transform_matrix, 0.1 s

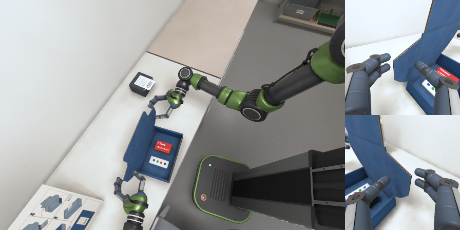R 572 -170 187, 72 63 -29, 68 -73 9, 48, tips 0 -33 145, 12 32 147, -12 32 147. L 579 156 186, 70 -64 -32, -68 -73 -2, 47, tips 0 33 145, 12 -32 147, -12 -32 147. Base. Camera 355 138 903, 16 -39 -91, -96 -29 -4
right matrix: 0.153 0.678 0.719 0.572 0.261 -0.730 0.632 -0.170 0.953 0.091 -0.289 0.187; gripper: 0.048; thumb: 0.000 -0.033 0.145; index: 0.012 0.032 0.147; middle: -0.012 0.032 0.147
left matrix: 0.221 -0.683 0.696 0.579 -0.235 -0.730 -0.642 0.156 0.947 -0.021 -0.322 0.186; gripper: 0.047; thumb: 0.000 0.033 0.145; index: 0.012 -0.032 0.147; middle: -0.012 -0.032 0.147
base: 0.000 0.000 0.000

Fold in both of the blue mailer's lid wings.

right matrix: 0.154 0.678 0.719 0.573 0.261 -0.730 0.632 -0.170 0.953 0.091 -0.289 0.186; gripper: 0.043; thumb: 0.000 -0.030 0.146; index: 0.012 0.027 0.147; middle: -0.012 0.028 0.147
left matrix: 0.222 -0.683 0.695 0.579 -0.235 -0.730 -0.642 0.156 0.946 -0.020 -0.322 0.185; gripper: 0.041; thumb: 0.000 0.029 0.146; index: 0.012 -0.028 0.147; middle: -0.012 -0.027 0.147
